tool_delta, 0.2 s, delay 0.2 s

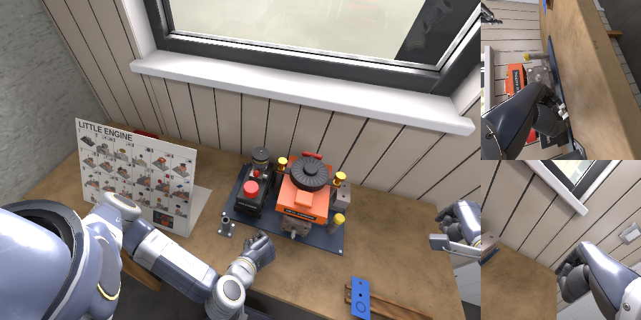R 489 501 233, 19 91 37, 39 -41 83, 0, tips 21 44 80, 17 48 125, 6 44 74, -10 40 66, -22 38 60. L 44 669 244, -18 64 75, -97 0 -23, 17, tips 14 -25 124, 15 -70 126, 6 -44 68, -10 -41 61, -21 -40 55. Base. Camera 689, 0 76 65, 100 0 0

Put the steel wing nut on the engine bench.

R500500500t500500500i499501500m500500501r500500500l500500500 L488493473499520494485t500494499i501506499m500500501r500500500l500500500 B500500500
